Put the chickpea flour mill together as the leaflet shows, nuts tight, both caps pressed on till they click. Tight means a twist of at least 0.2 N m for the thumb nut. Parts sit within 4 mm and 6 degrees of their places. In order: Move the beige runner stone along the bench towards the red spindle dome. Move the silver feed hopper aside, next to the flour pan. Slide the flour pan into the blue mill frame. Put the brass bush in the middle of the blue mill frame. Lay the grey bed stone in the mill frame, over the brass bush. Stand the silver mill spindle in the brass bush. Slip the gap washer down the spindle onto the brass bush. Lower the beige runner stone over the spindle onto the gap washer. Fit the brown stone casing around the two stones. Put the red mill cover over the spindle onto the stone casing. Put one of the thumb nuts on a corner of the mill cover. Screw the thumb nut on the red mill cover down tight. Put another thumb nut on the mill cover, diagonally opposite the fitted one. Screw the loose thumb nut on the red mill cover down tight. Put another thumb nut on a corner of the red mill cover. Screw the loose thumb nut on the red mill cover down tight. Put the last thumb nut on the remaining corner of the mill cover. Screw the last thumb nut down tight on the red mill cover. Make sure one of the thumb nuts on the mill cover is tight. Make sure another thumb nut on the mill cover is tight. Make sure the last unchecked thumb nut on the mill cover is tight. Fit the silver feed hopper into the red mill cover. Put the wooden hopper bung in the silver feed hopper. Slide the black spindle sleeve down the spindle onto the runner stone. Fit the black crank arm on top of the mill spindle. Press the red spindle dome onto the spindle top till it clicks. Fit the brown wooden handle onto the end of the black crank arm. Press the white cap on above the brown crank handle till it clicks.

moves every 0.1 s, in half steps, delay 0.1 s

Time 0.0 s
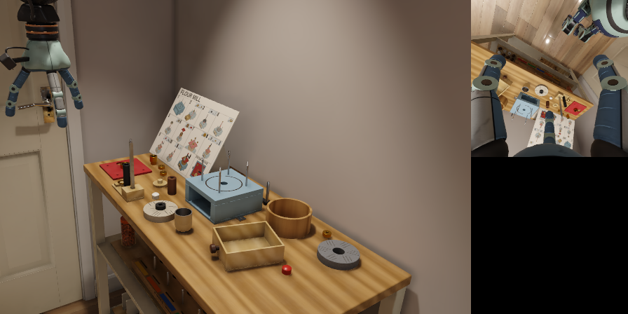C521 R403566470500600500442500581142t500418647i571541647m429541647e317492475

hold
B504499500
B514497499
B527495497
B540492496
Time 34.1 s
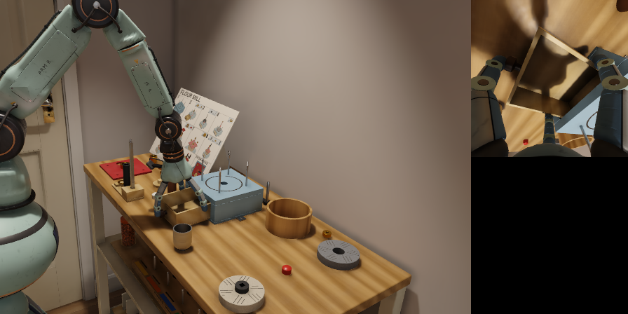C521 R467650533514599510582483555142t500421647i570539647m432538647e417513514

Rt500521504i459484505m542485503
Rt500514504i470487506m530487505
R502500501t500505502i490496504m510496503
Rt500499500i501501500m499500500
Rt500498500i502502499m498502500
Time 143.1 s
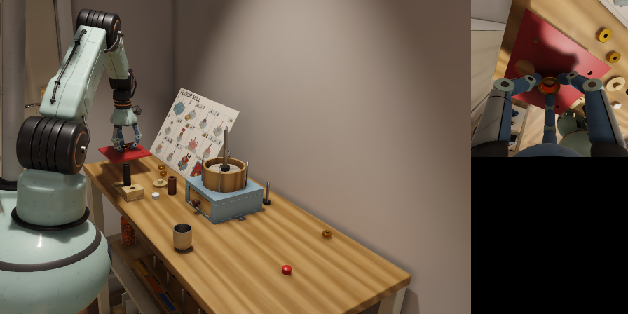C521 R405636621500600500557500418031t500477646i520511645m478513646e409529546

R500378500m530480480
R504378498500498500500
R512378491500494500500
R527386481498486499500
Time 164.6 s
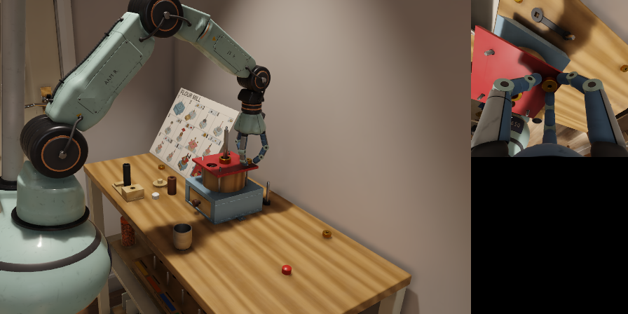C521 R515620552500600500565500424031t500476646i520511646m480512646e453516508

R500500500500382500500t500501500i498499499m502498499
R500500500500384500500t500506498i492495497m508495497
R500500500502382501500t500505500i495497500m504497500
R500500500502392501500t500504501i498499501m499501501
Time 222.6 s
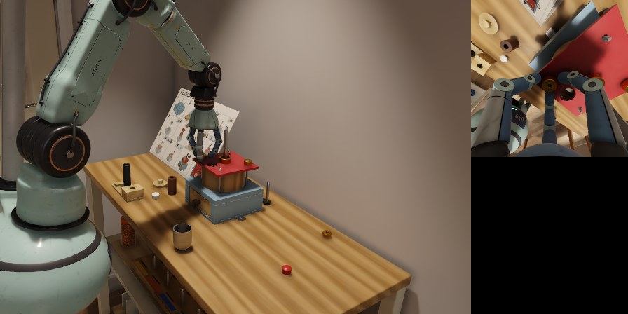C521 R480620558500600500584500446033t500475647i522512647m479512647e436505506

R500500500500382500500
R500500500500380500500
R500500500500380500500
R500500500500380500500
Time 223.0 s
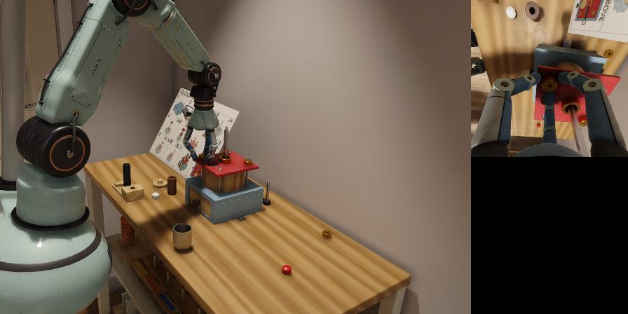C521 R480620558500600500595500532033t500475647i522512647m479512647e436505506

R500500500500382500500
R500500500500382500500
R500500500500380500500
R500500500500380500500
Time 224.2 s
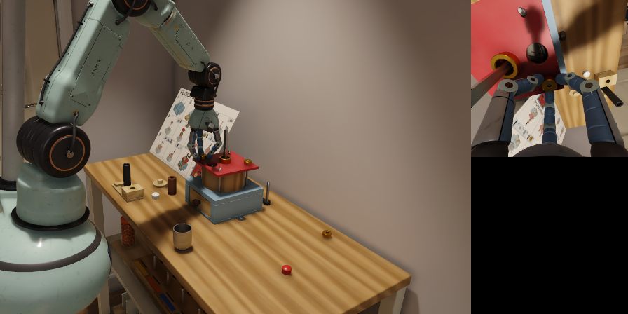C521 R480620558500600501401500512023t500481647i517510647m483509647e436505505

R500500500500432500500t500507497i493496496m510495496
R498500499500474500500t500511494i487492492m516492492
Rt500512494i486492492m517491491
R500500500t500510495i489494494m514493493
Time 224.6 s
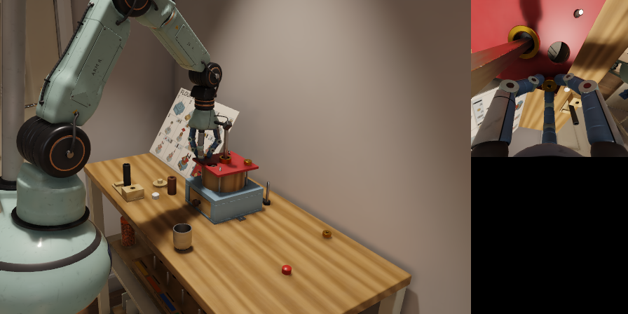C521 R480620558499600500408500460020t500482647i515509646m484509647e436505506

R500500500500510500500t500511494i487493493m516492491
R500498500500550500500t500509496i490495495m513493493
R500498500500594500500
R500498500500616500500t500510496i488495494m513492493
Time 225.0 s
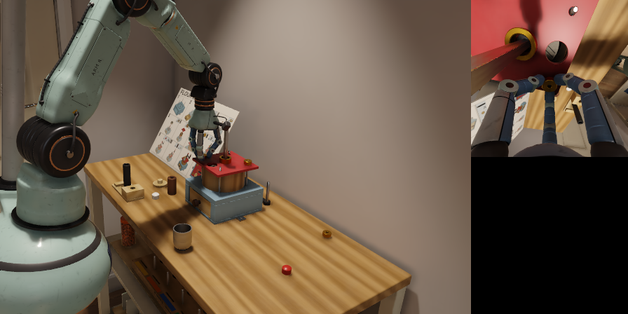C521 R480620558499600500403500474019t500482646i516508646m485509647e436505506

R498500499500618500500t500511495i486495493m515490492
R500500500500620500500t500512494i484494492m516489490
R500498500499620502500t500513494i483494492m517489490
R500498500499620502500
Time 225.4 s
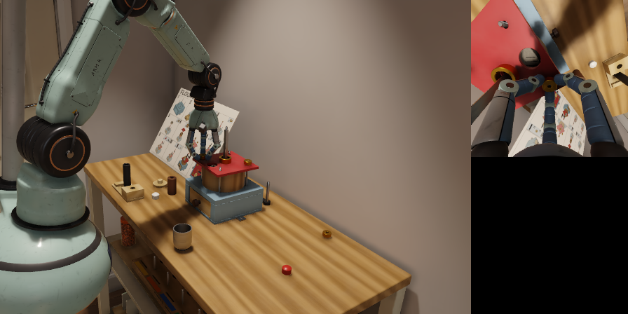C521 R480620558500600501418500558019t500483646i516508646m485509647e436505506

R500498500499620502500
R500498500500620500500
R500500500500620500500
R500498500500618500500
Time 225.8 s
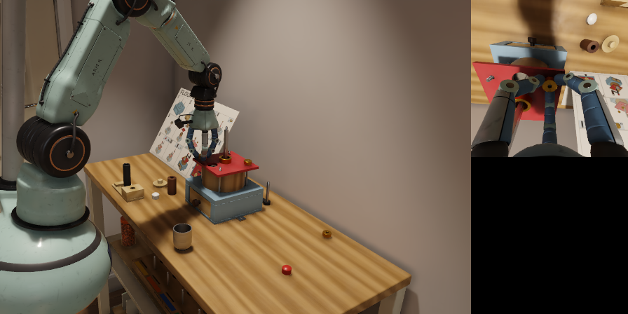C521 R480620558500600500495500600019t500483646i516508646m485510647e436505506

R500498500500620500500
R500500500500620500500
R500498500500620500500
R500498500500618503500i482495491m516488490
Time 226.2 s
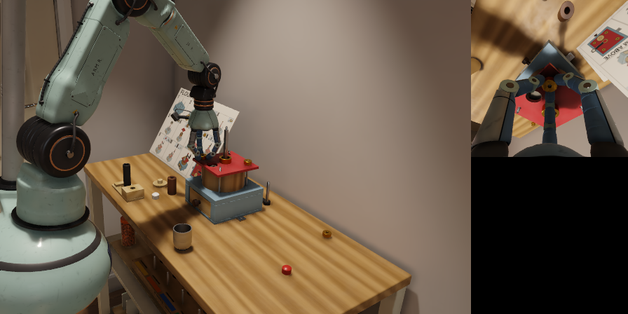C521 R480621558500600500575500566019t500483646i516508646m485510647e436505506

R501500498502620501500
R501498498500620500500
R500498500500620500500
R501500498499620502500
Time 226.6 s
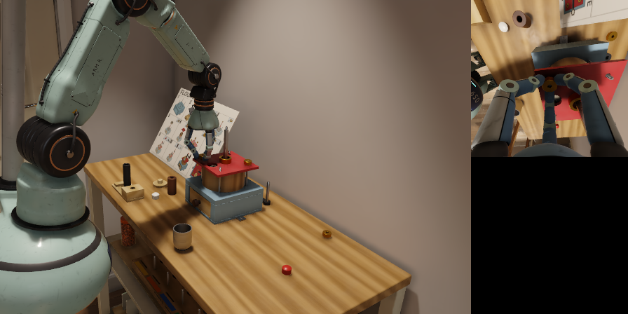C521 R480621558500600500599500483019t500483646i516508646m485509647e436505506

R500498497499618502500
R500498497500620500500
R498498499500620500500t500510496i487496494m513491493
R498498499500618500500t500503499i495499498m504497498
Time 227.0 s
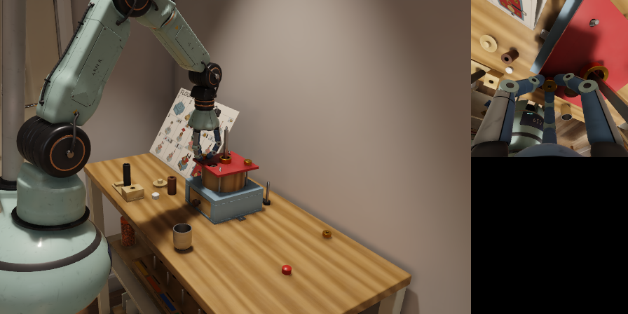C521 R481621558500600500548500412019t500483646i515509646m485509647e436505506

R498500499500604500500t500499500i501500500m499500500
R498500499500520500500t500497500i503502500m497501500
R500500500500432500500t500495500i504503500m496502500
R500500500500390500500t500495500i504504500m495503500
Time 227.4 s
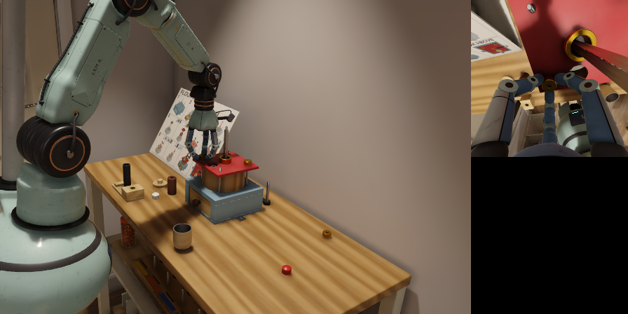C521 R480621558500600501492501400023t500480647i518509647m483510647e436505506

R500500500500380500500
R500500500500380500500i501501500
R500500500501380498500
R500500500501380498500
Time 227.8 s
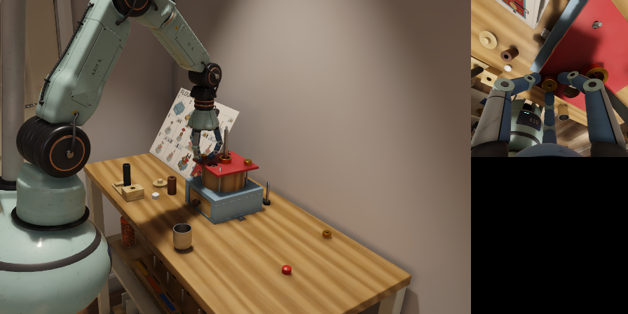C521 R480621558500600500570500429033t500475647i521512647m479512647e436505506

R500500500500378500500
R500500500500380500500
R500500500500382500500
R500500500500380500500
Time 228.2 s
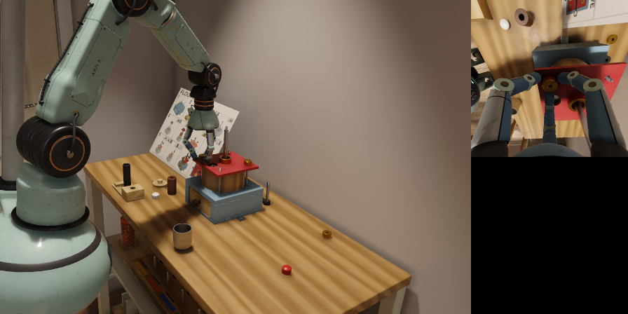C521 R480621558500600500599500510033t500475647i521512647m478512647e436505506

R500500500500380500500
R500500500500380500500
R500500500500382500500
R500500500501380498500
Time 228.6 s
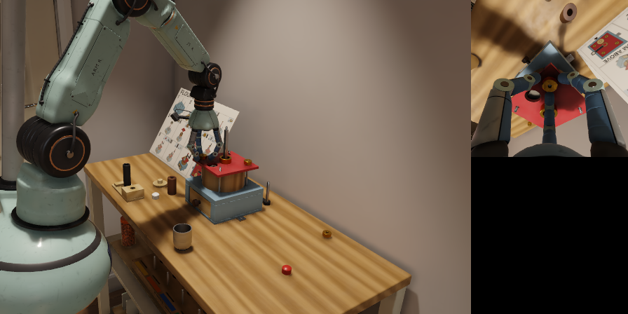C521 R480621558500600500554500584033t500475647i521512647m478512647e436505506

R500500500501380498500
R500500500500382500500
R500500500500382500500
R500500500500380500500
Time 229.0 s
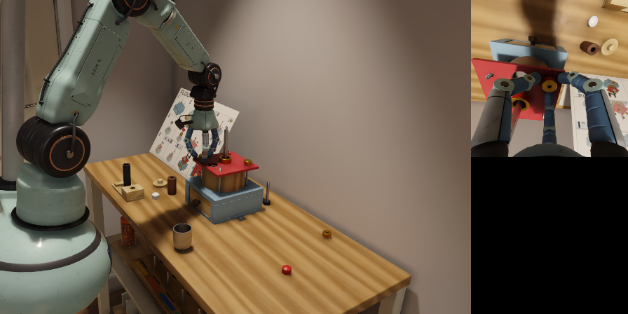C521 R480621558500600500468499595033t500475647i521512647m478512647e436505506

R500500500501382498500t500506500i495497500m506497500
R500500500501380498500i491495500m510495500
R500498500500380497500t500506500i496498500m505497500
R500500500498382499500t500506500i495497500m503498500
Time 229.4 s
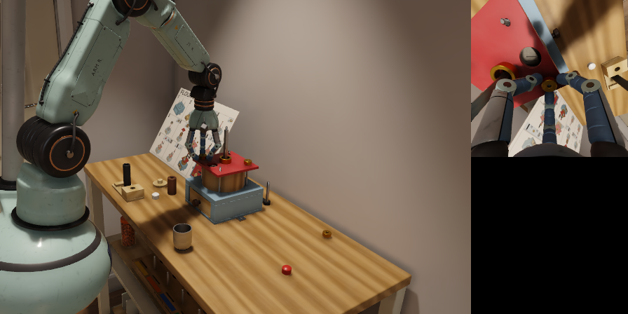C521 R480621558500600501406499534024t500479647i517510647m483510647e436505506

R500500500500388500500t500504498i496496497m506497497
R500500500500430500500t500509495i489493494m512494493
R500500500500474500500t500513493i484490490m518491490
Rt500514493i484490490m518491489
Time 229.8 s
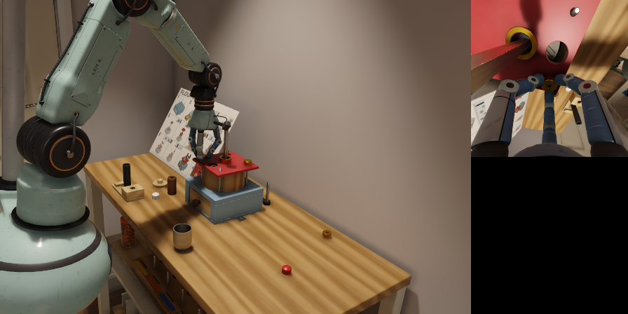C521 R480620558500600500407500464021t500481647i515510647m484509647e436505506

Rt500513494m518491490
Ri484491491
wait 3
R500496500
hold
hold
R500498500500550500500
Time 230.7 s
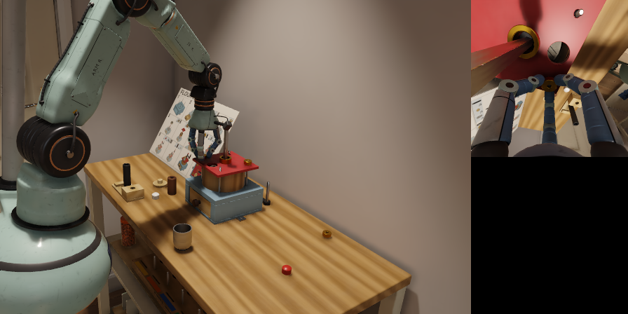C521 R480621558500600500408500460019t500482646i515509646m485509647e436505506

R500498500500600500500
R500496500500618500500
R500496500500620500500
R500498500500618500500i482493491m516489490
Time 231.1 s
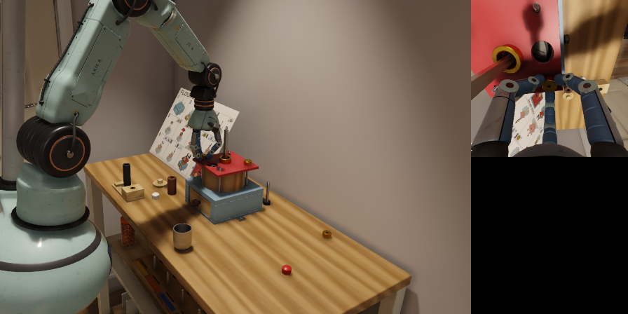C521 R480621558500600500400500507019t500482646i516508646m485510647e436505506

R500498500500620500500
R500498500500620500500
R500498500499620502500
R500496500500620503500
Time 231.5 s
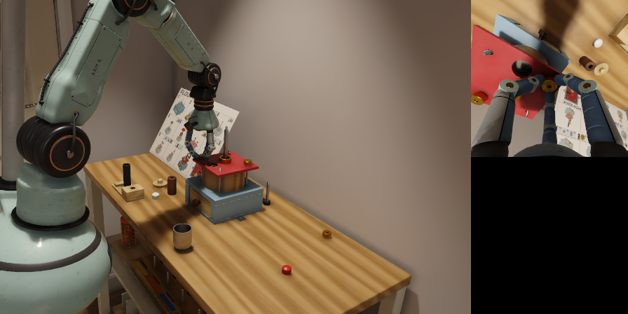C521 R480621558500600500452500588019t500482646i515509646m485509647e436505506

R500496500500620500500
R500498500500620500500
R500498500500618500500
R501496498500620500500
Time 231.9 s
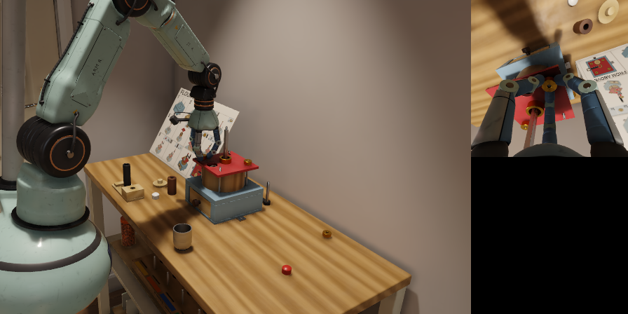C521 R480621558500600500528500596019t500482646i515509646m485509647e436505506

R501498498500620500500
R501498498500620500500
R498496499500620500500i482494491m516489491
R498498499500620500500
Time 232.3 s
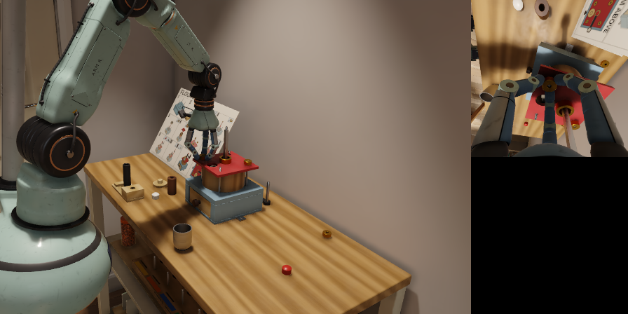C521 R480621558500600500596500528019t500482646i515509647m485509647e436505506

R500498497500620500500
R500496497502620501500
R500498497502620501500
R498498499499622502500
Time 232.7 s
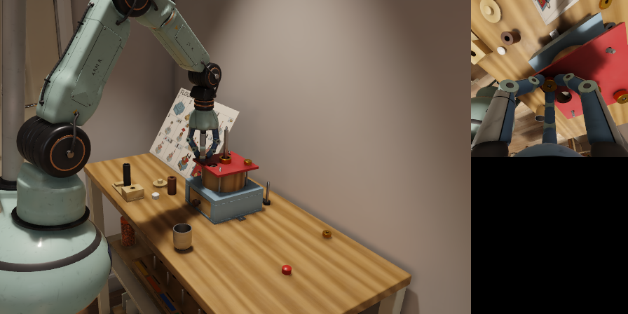C521 R480621558500600500582500443019t500482646i515509647m485509647e436505506

R498498499499618502500t500510495i486495493m512492493
R498498499500618500500t500503499i495498498m504497498
R498496499500604500500t500499500i501501500m499501500
R498498499500520500500t500497500i503502500m497502500
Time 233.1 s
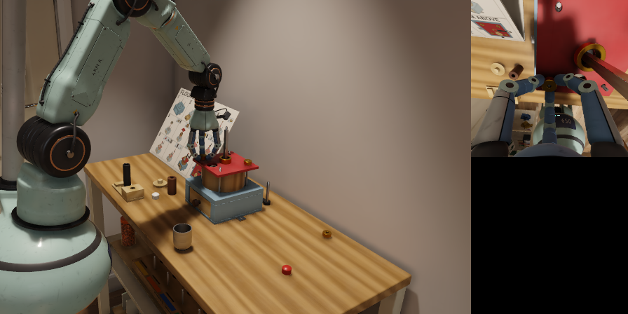C521 R481621558500600500517500401019t500482646i515509647m485509647e436505506

R500498500500432500500t500495500i503503500m495502500
R500500500500390500500t500494500i504503500m495502500
R500500500500380500500t500496500i503502500
R500500500500378500500t500499500
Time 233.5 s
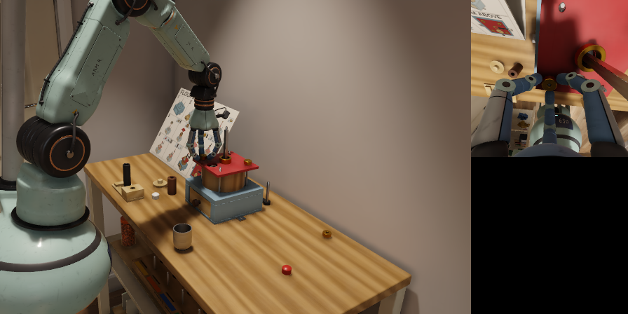C521 R480620558500600500521500402028t500477647i519511647m481511647e436505506

R500500500500380500500i501500500
R500500500501380498500
R500500500501382498500
R500500500500382500500
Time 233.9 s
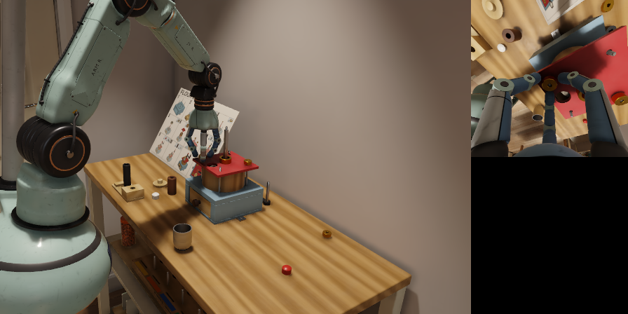C521 R480620558500600500594500466033t500475647i521512647m479513647e436505506

R500500500500382500500
R500500500500380500500
R500500500500380500500
R500500500500380500500
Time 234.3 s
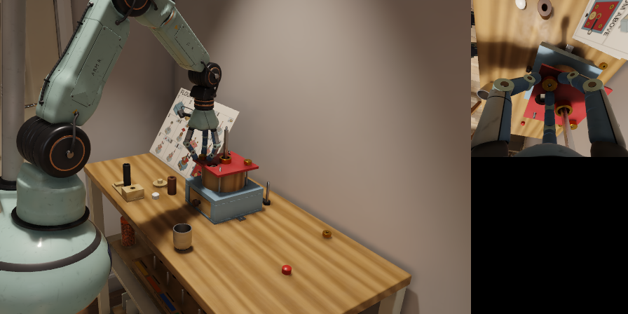C521 R480620558500600500585500552033t500475647i521512647m479513647e436505506

R500500500500382500500
R500500500500382500500
R500500500501380498500
R500500500501380498500
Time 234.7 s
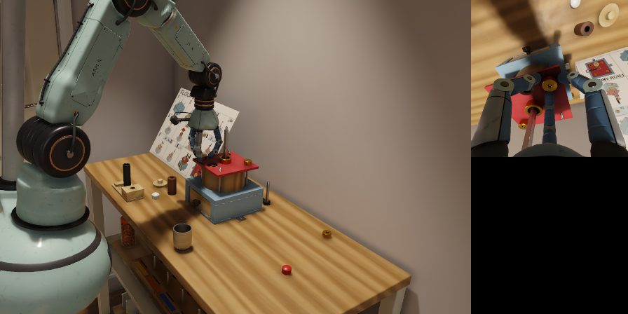C521 R480620558499600500512500599033t500475647i521512647m479513647e436505506

R500500500500380500500
R500500500500382500500
R500500500501380498500t500506500i495497500m505497500
R500500500501380498500t500511500
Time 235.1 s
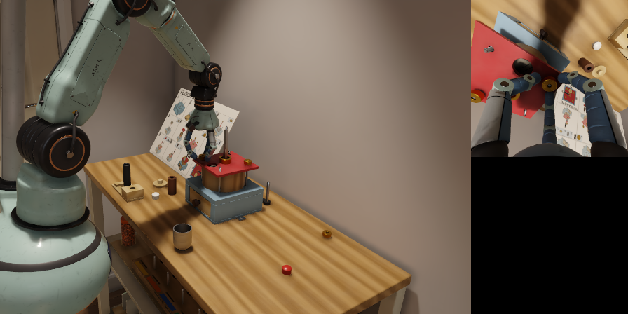C521 R480620558499600500430499572033t500475647i521512647m479513647e436505506

R500500500498382499500t500506500i495497500m505497500
R500500500498380499500t500501500i495497500m505497500
R499500502500388500500t500503499i498499499m503498499
R499500502500432500500t500509496i493496496m508496495
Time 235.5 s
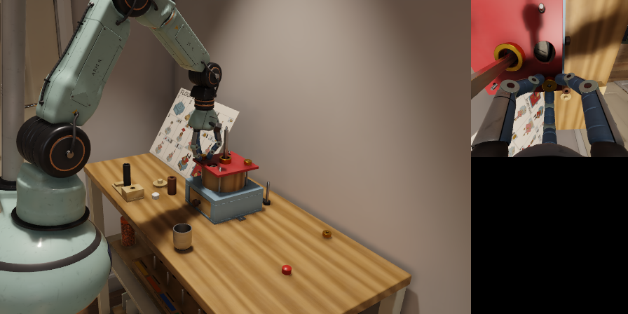C521 R481620558500600500400500501022t500482648i517510647m482510648e436505506

R500500500500476500500t500515494i488492493m514494492
Rt500514493i487490492m515494492
Rt500514493i486489491m516494492
R498498499500508500500t500514493i485488491m517493491
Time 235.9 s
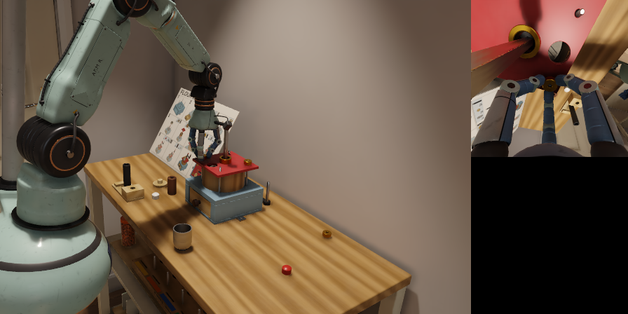C521 R481621558500600500408500460019t500483647i515510646m484508646e436505506

R498498499500550500500i486488491
R498498499500594500500
R498498499500616500500
R498498496500622500500
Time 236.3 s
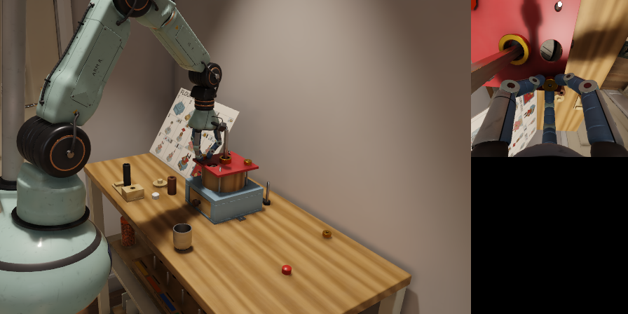C521 R481621558500600500401500484019t500483647i516509646m485509646e436505506

R497498498500622500500m514492492
R498498499500620500500
R498498499500620500500
R498498499502622501500
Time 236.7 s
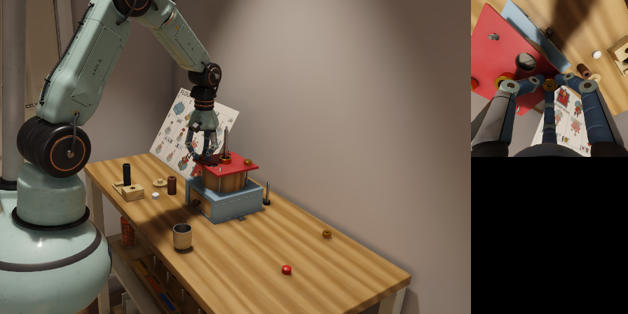C521 R481621558500600500433500574019t500483647i516508646m485509646e436505506

R498498499502622501500
R497498500499622502500
R497498500499622502500
R497498500500620500500
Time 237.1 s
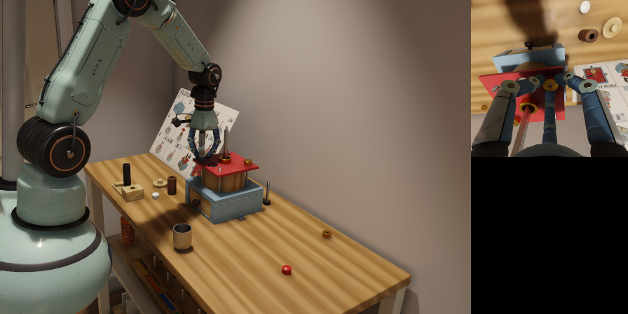C521 R481621558500600500517500599019t500483647i517508646m486509646e436505506

R499498502500620500500
R499498502500620500500i482493490m512488492
R500498500500620500500i481497491m510484492
R502498501500620500500
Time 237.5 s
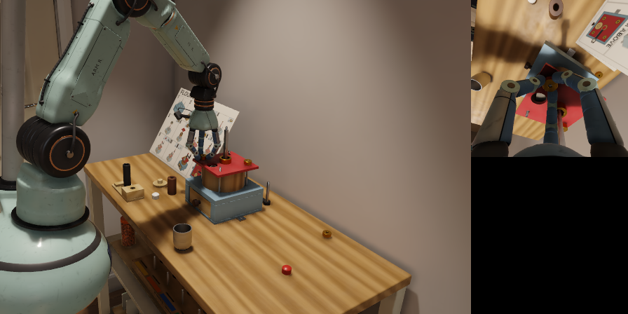C521 R480621558500600500587501549018t500484646i518503646m488513646e436505506

R502498501500618500500t501512494i482500492m507483493
R500498500501614498500t501514493i480500491m508481492
R500500500500460500500t501514494i479502492m507480492
Rt501514494i479503492m507479492
